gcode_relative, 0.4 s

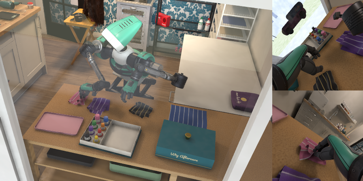R 563 3 831, 11 -34 -93, 29 -89 36, 0, tips 14 39 126, 23 49 125, 4 49 126, -10 43 56, -22 42 51. L 466 325 929, -1 -1 -100, -100 -7 1, 34, tips 15 -23 125, 24 -71 125, 6 -71 125, -10 -40 66, -22 -39 59. Base. Camera 1556 1143 1993, -67 -46 -59, -60 79 7

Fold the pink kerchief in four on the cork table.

T1 G91 G1 X-5.3 Y8.4 Z-1.4 A-0.2 B-0.1 C0.0 S0.0
